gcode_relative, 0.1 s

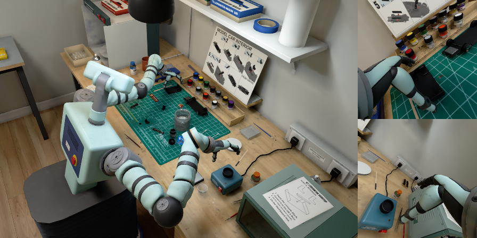R 504 -380 999, 30 -10 -95, 89 -32 32, 81, tips 13 -10 103, 18 89 104, 3 90 105. L 726 370 818, -3 -31 -95, -99 13 0, 81, tips 12 21 98, 18 -100 98, 4 -101 99. Base. Camera -113 -933 1889, 43 62 -66, 84 -54 3

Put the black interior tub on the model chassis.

T2 G91 G1 X0.0 Y-0.2 Z-4.2
